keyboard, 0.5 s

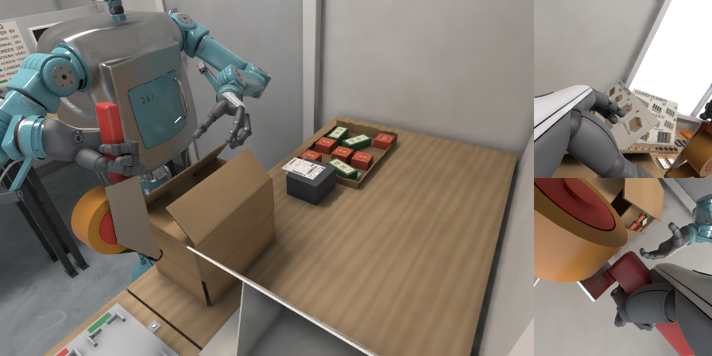R -212 249 425, 88 0 -48, 45 34 83, 0, tips 38 74 92, 20 33 102, 6 31 70. L -134 330 641, -50 36 -79, -82 10 56, 85, tips 15 4 124, 21 -97 126, 4 -97 125. Base. Camera 645, -4 57 82, 100 6 0

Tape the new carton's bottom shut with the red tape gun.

R> d1 f15 w3 L> a4 f9 s5 x1
